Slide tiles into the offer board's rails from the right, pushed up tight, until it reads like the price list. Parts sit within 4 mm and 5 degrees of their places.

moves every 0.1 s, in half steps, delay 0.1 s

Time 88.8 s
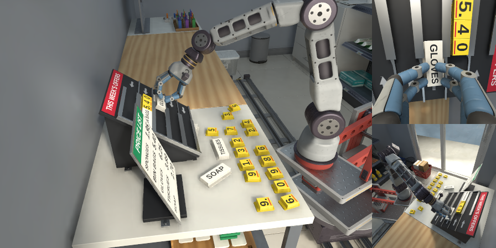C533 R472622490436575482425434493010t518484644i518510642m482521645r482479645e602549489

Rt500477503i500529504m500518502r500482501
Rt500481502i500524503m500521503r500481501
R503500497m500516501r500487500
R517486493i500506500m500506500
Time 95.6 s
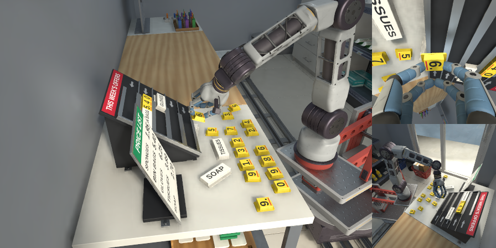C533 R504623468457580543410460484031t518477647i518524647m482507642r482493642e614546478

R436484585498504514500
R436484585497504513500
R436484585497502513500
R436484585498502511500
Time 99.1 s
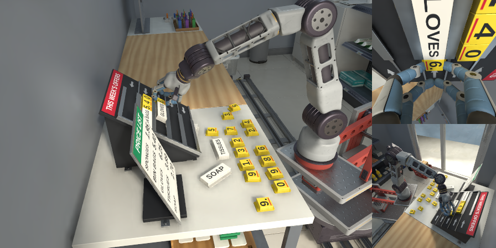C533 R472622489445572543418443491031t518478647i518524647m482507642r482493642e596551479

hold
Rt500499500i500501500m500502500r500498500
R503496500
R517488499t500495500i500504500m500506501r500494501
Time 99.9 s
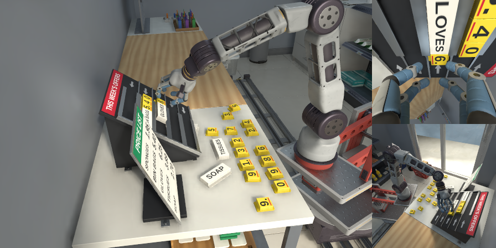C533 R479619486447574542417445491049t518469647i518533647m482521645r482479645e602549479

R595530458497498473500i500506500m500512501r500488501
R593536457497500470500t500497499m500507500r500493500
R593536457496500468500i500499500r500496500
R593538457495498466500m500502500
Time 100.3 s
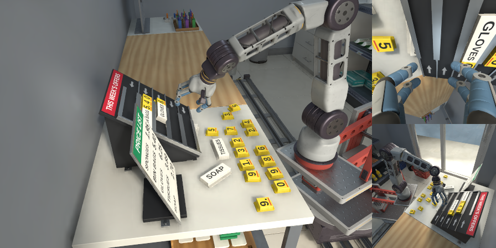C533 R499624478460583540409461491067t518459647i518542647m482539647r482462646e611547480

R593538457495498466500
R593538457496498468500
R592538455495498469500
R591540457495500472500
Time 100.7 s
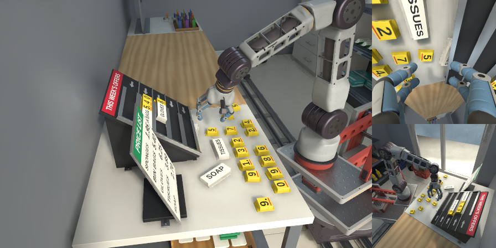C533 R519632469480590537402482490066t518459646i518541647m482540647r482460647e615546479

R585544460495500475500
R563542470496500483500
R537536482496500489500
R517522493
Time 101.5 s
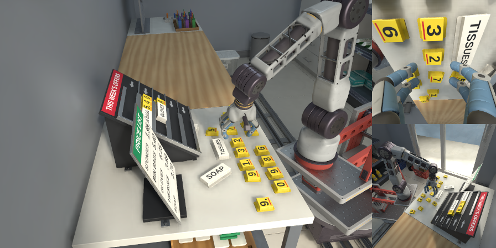C533 R539644460497594534400500490066t518459646i518541647m482540647r482460647e617546479

R500528500t500505501i500495500m500495500r500505500
R500528500t500508500i500492499m500491500r500509500
R500518500t500510500i500490500m500489500r500511500
R500508500t500511500i500489500m500488500r500512500
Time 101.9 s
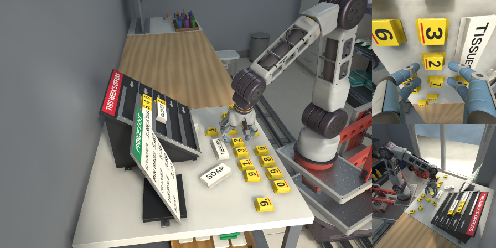C533 R539648460497594534401500489054t518466647i518535647m482534647r482466647e616546478

Rt500511500i500488500m500488500r500512500
Rt500511500i500488500m500489500r500511500
Rt500503499i500495499m500495499r500504499
Rt500506497i500490496m500492497r500508497
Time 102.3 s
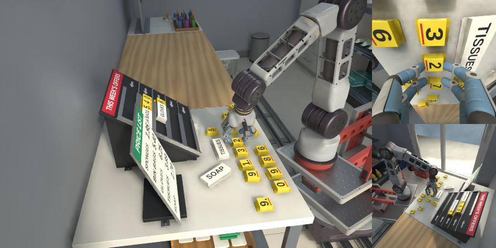C533 R539649460496594534401500489033t518477647i518525648m482521647r482479647e615546478

Rt500511496i500483494m500488495r500512495
Rt500512496m500488495r500512495
R500496500t500513496i500483495m500491497r500509497
R500490500
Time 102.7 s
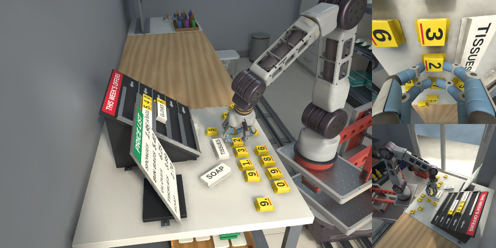C533 R539649460496594534401500489031t518477646i518524646m482509642r482490642e615546478

R496476502r500502500
R489462506500500503500
R472448520499500510500
R451440532498500514500
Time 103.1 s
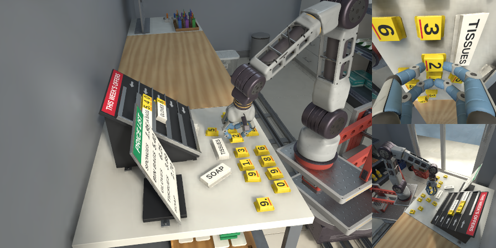C533 R537643460495594534401498489031t518477646i518524646m482507642r482492642e617546479

R432444544500500518500
R421456551500500521500
R417466552497500524500
R414468553498500527500
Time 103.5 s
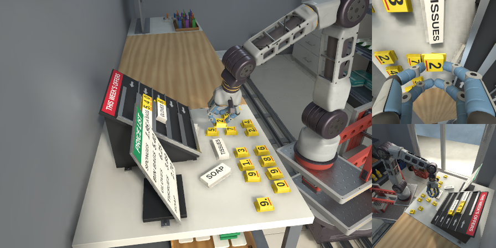C533 R522632470482593533402485489031t518477646i518524646m482507642r482492642e618546481

R414470553498500527500
R414470553498500527500
R416470554499500528500
R416470554499500528500
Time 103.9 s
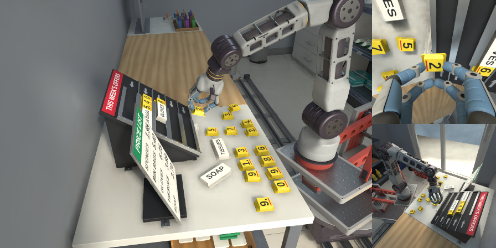C533 R504626481465589531406467490031t518477646i518524646m482507642r482492642e616546482

R414470553498500527500
R414472553497500524500
R413476551497500521500
R417482547499500520500
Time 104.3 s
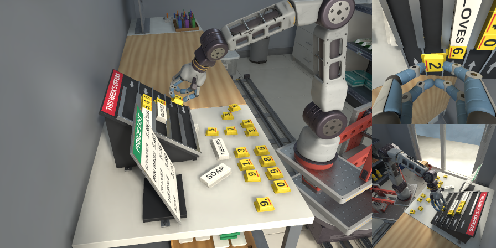C533 R486619492450582529414450491031t518477646i518524646m482507642r482492642e610547483

R433494534500500516500
R453504520
R476506509
hold
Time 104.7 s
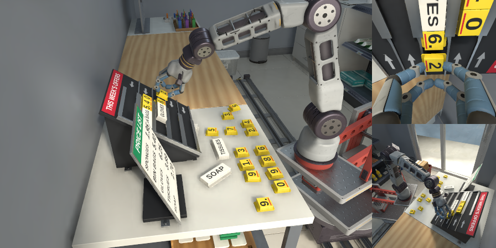C533 R473618498444578528418443492031t518477646i518524646m482507642r482493642e601549484

R501500498500500503500
R501500498
hold
hold
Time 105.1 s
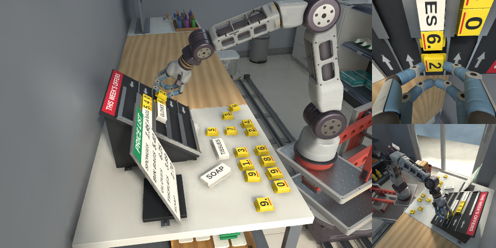C533 R472618498443577529419443491031t518477646i518524646m482507642r482492642e601549484

hold
R493512499
R486522498500500497500
R487522497
R493512496
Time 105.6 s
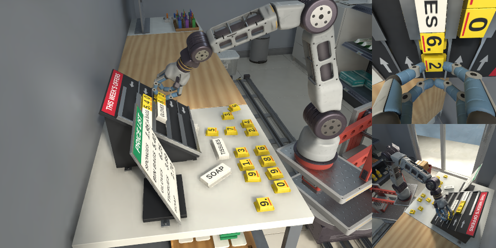C533 R471621498443577529418443492031t518477646i518524646m482507642r482492642e599550484

R498506493
R502504489
R503502479
R504502469
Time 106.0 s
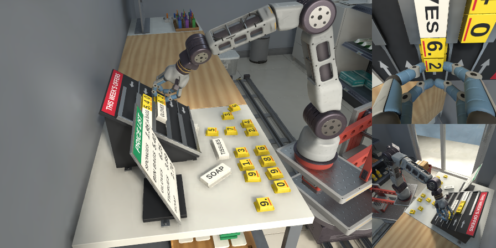C533 R470622497444577529418443492031t518477646i518524646m482507642r482492642e597550484

R503502463
R503502466
R503502479
hold
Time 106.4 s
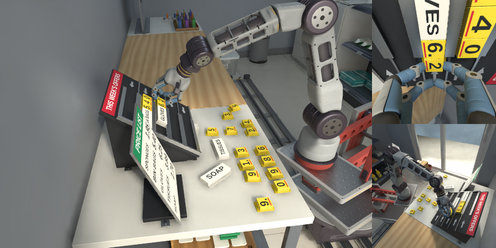C533 R471622490443577529418443491031t518477646i518524646m482507642r482492642e598550482

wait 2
R500502497t500506499i500491498
R500500494t500499500i500499500m500499500r500501500
Ri500501500m500501500r500499500
hold
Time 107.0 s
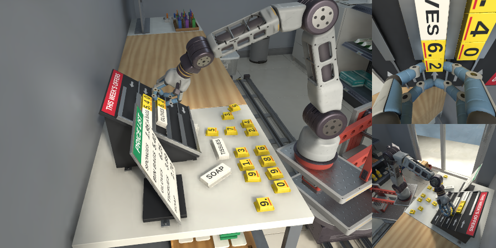C533 R471622489443577529418443492032t518477647i518525647m482507642r482492642e598550482

R502500501t500500499i500501500m500502500r500498500
R504498501t500499500i500501500m500502500r500498500
R517488499t500495500i500505500m500506501r500494501
R535484496498502496500t500492500i500509499m500516503r500483503
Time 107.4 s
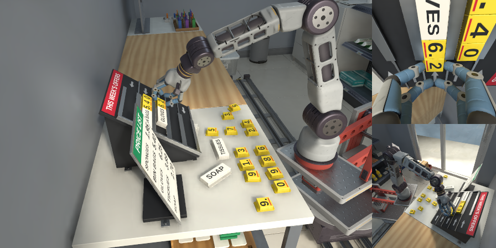C533 R472622488444577529418443492036t518476646i518527647m482509642r482491642e598550482

R565494490498504485500t500489500i500512499m500522504r500479504
R585516484500508473500t500489500i500511499m500523503r500478503
R593534478500510463500t501490500i500508500m500518502r500483502
R593546475500512457500t501495500m500511501r500489501
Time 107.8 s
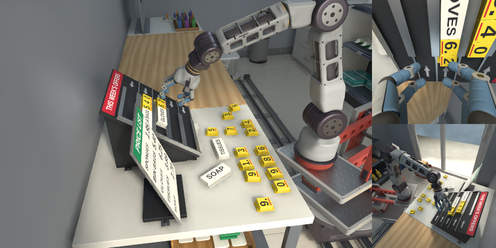C533 R484622487452583529413452495058t518464646i518538646m482529646r482471646e605548482

R590552475500512455500i500501501
R588554476501514456500i500499500r500497500
R585558476501514459500
R581560477502512462500m500501500
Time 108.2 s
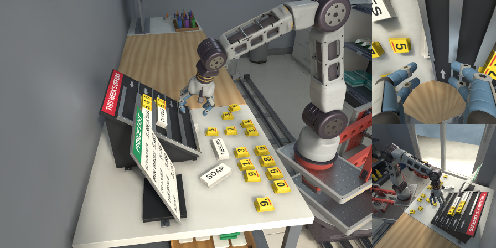C533 R504632482481593533402479503067t519459646i518542647m482539647r482461647e605548480

R560552483501508472500
R538542490500504484500
R517524496500502494500
R506510500500502497500
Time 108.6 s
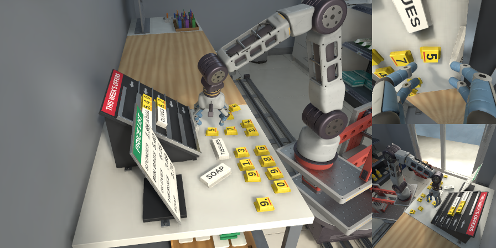C533 R518643478502594534400499508066t519459646i518541646m482540647r482460646e602549478

hold
hold
R500512500500502500500t500502500i500498500m500498500r500502500
R501524498500504500500t500505500i500495500m500495500r500505500
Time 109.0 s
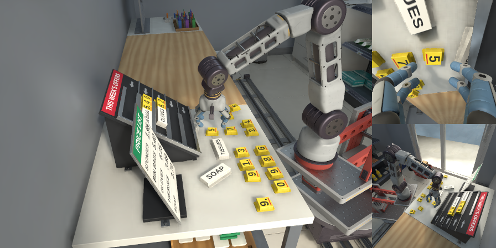C533 R518644478503594534400500509066t519459646i518541646m482540647r482460646e601549478

R500526497t500509500i500491500m500491500r500509500
R500518500t500510500i500489500m500489500r500511500
R500510500t500511500i500488500m500488500r500512500
Rt500511500i500488500m500488500r500512500
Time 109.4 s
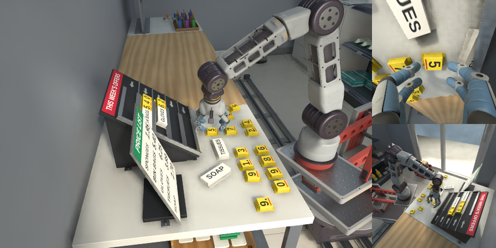C533 R518648478504594534401500511050t519468646i518533646m482532647r482467647e599550478

Rt500511500i500488500m500489500r500511500
Rt500503500i500496499m500495499r500505499
Rt500505498i500490497m500492497r500508497
Rt500510496i500484494m500488495r500512495
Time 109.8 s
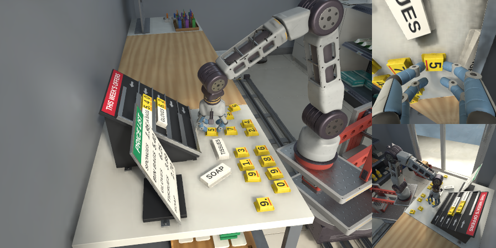C533 R518649478504594534401500511033t519476647i518525647m482520647r482480646e599550477

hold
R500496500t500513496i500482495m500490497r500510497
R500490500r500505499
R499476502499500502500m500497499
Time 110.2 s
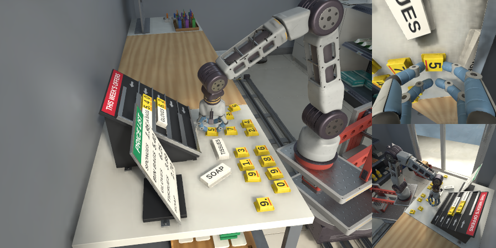C533 R518649478504594534401500511031t519477646i518523646m482508642r482491642e599550478

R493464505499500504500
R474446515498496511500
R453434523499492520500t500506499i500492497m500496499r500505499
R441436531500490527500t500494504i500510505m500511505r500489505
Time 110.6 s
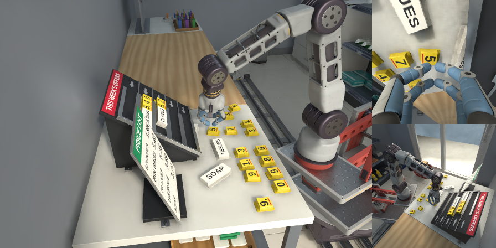C533 R517643478502594534401498511005t519488643i518509642m482507642r482493642e602549479

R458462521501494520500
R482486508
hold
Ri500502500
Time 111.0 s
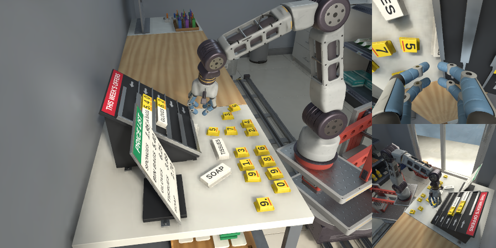C533 R507632483486593533401484506017t519483646i518516646m482516646r482483646e605548480

R504504498t500498500i500503500m500502500r500498500
R517514493t500494500i500506500m500506500r500495500
R530526489500504494500t500491500i500509500m500509500r500492500
R544540483500516482500t500490500i500510500m500511500r500489500
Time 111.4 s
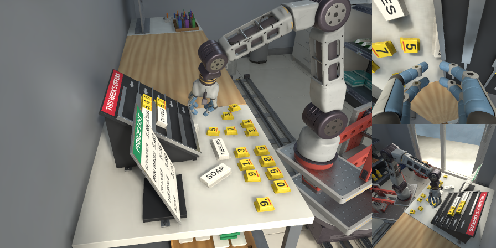C533 R508634483486593533402483506023t519480647i518520647m482519646r482481647e606548480

R547546480500522473500t500489500i500511500m500511500r500488500
R541542483500520479500t500489500i500511500m500512500r500488500
R530530489501512487500t500489500i500512500m500512500r500488500
R517516493r500492500
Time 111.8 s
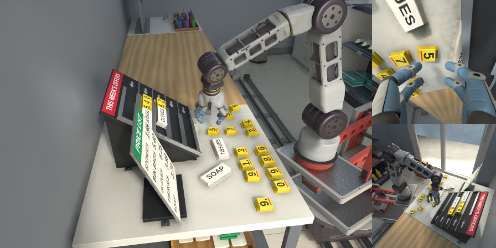C533 R518642479503594534402497518049t519467647i518532647m482532647r482468647e602549479

R503504497500502497500
hold
hold
R502514501t500503500i500497500m500497500r500503500
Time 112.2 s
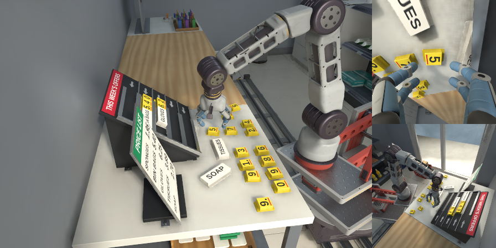C533 R520644478507594534402500520064t519460647i518540647m482540647r482460647e601549478

R500528500t500506500i500494500m500494500r500506500
R499528502t500509500i500490500m500491500r500509500
R500518500t500511500i500489500m500489500r500511500
R500508500t500511500i500488500m500488500r500512500
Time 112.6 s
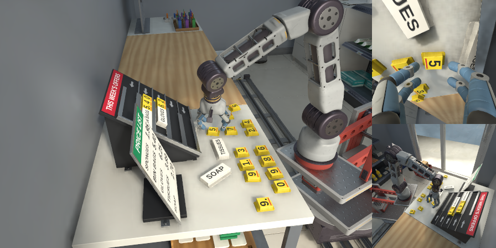C533 R520648479507594534402500520054t519465647i518535647m482535647r482465647e599550478

Rt500511500i500488500m500488500r500512500
Rt500502500i500498500m500498500r500502500
Rt500505498i500493498m500494498r500507498
Rt500509496i500486495m500489496r500511495
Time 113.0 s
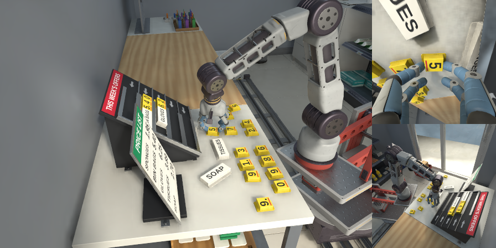C533 R520649479507594534402500520034t519476647i518525647m482523647r482477647e599550478

Rt500512496i500482494m500485495r500515495
hold
Rt500512496i500482494m500493498r500507498
hold
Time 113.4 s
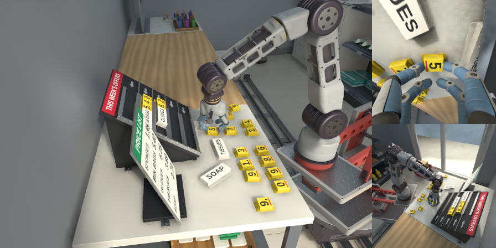C533 R520649479507594534402500520031t519477646i518524646m482511642r482490642e599550478

Rm500499500
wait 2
R500496500
R500490500
R496476502499498502500
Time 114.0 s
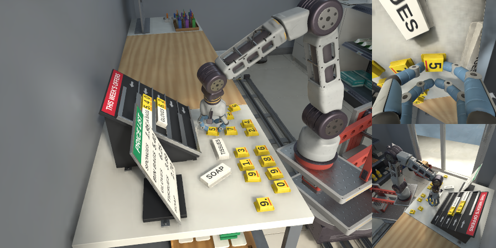C533 R520649479507594534402500520031t519477646i518524646m482508642r482493641e599550478

R490462505499496504500
R474444515498494511500
R455434522499490520500
R436436531499488528500
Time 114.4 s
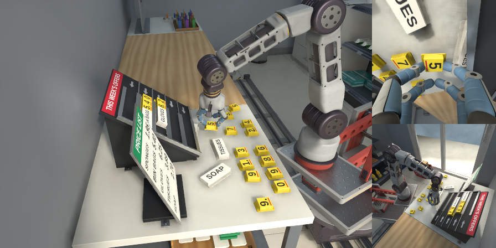C533 R517641480502594533402496518031t519477646i518524646m482508642r482493641e602549479

R426446536501486533500
R420452539501484535500
R418456540503482537500
R416458541503484537500
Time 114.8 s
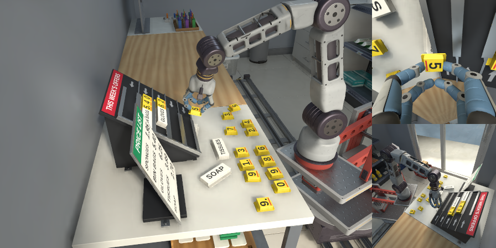C533 R502629487479592532404475508031t519477646i518524646m482508642r482493641e606548481

R415458540503484537500
R415464540504486535500
R419472535503488530500
R434486524503492521500
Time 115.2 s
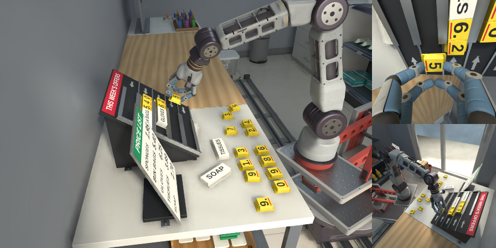C533 R483620495453583529413451497031t519477646i518524646m482508642r482493641e605548484

R453498515502494513500
R473504506
hold
hold
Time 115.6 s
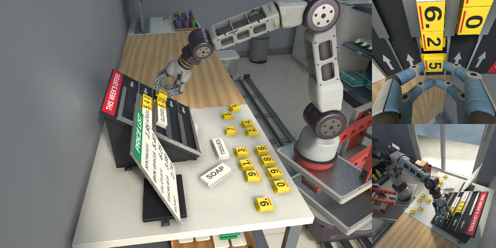C533 R472619499443578528418443492031t519477646i518524646m482508642r482493641e600549484

hold
hold
R493512499502500501500
R487522499502498501500
R487522497
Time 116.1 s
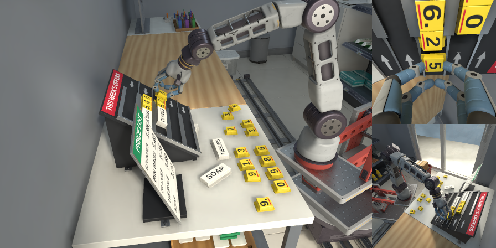C533 R472619499443577528419443492031t519477646i518524646m482508642r482493641e599549484

R491512498
R497506495
R499504489
R503504476
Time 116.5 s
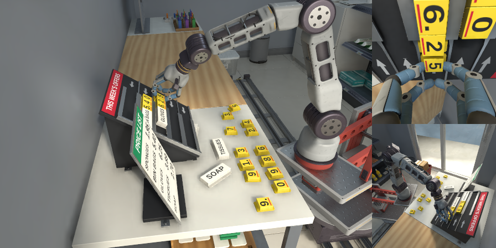C533 R470622498443577528419443491031t519477646i518524646m482508642r482493641e597550484

R505504464
R504504459
R504504461501500498500
R502504473
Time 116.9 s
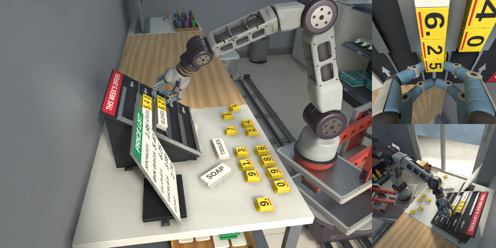C533 R471622492442577528419442491031t519478646i518524646m482508642r482493641e598550483

hold
hold
hold
R500502497t500506499i500491498
R502502494t500501500i500499500
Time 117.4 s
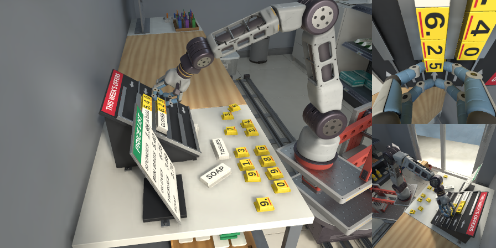C533 R471622489443577528419443491031t519478646i518524646m482508642r482493641e598550482

Rt500499500i500501500m500501500r500499500
hold
R500500500t500499500m500502500r500498500
R500498503t500498500i500500499m500502500r500498500
R498496517t500494500i500504500m500506501r500494501
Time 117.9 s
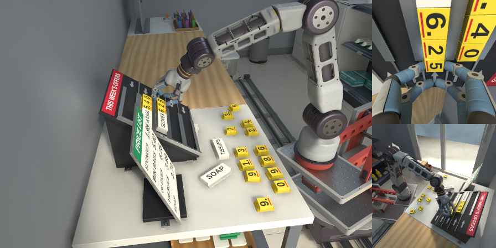C533 R471623488443577528418443491035t519476646i518527646m482509642r482491641e598550482

R498498533t500492500i500506500m500514503r500486503
R507506535t500495500m500516504r500484504
R517514526t500499500i500501500m500513503r500486503
R526518512i500499500m500508502r500491502
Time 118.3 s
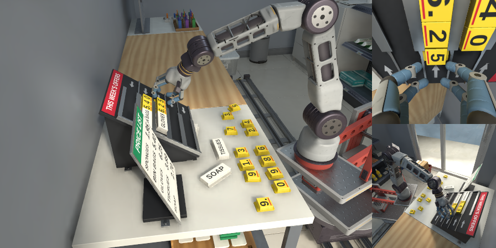C533 R472623494443577528418443491047t519469646i518532646m482523645r482478645e599550483

R527522500i500498500
R520514483t500501501r500497501
R511506470
R505500467m500501500
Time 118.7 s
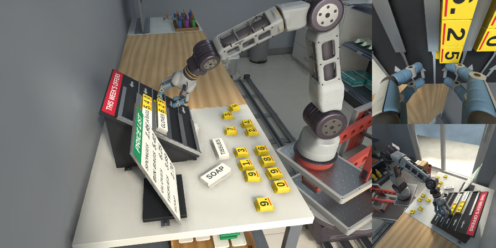C533 R477626493443577529419443491044t519470646i518530646m482528646r482471646e602549483

R504500471
R501500477
R502500483
hold
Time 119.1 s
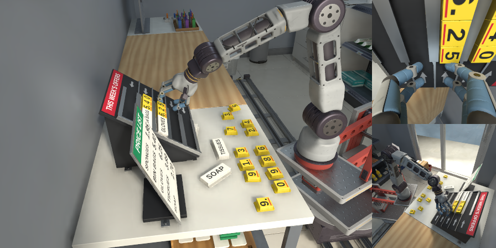C533 R477626488443577529418443491043t519471647i518530646m482529646r482471646e602549482

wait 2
R500500500t500496499i500503500m500504500r500496500
R502496504t500493499i500507500m500507500r500493500
R514488502t500490500i500512500m500510500r500490500
R531480492498498496500i500513500m500508500r500492500
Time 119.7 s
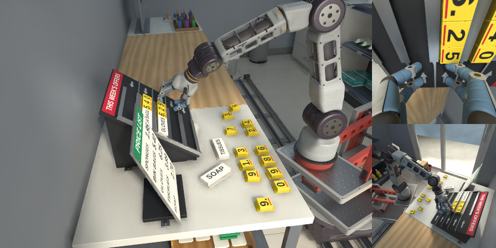C533 R478626488443577529418443491049t519467646i518532646m482532646r482468646e603548482

R553488472495498488500i500510500
R569504454493496478500i500502500m500503500r500497500
R575520441489494470500t500499500i500498500
R574530437486492464500i500497500
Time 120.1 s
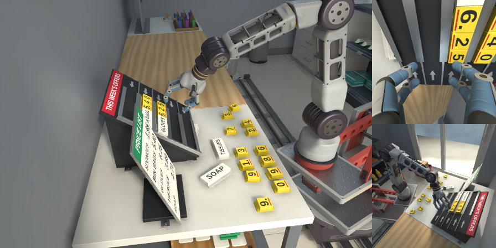C533 R488624482449582525414449491068t519460647i518544647m482540646r482460646e610547482

R569536436486490461500
R569538436485490460500
R569540436483490461500i500499500
R569540436483492461500
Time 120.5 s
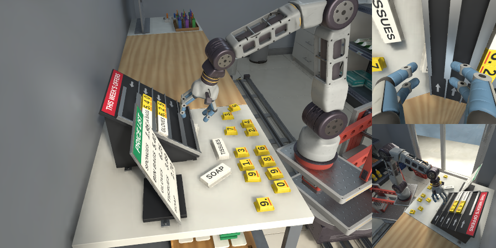C533 R504632469471595515404472489066t519460647i518541647m482540646r482460646e611547481

R565544437483492464500
R561548442487492470500
R545544457490494478500
R528534474493498486500
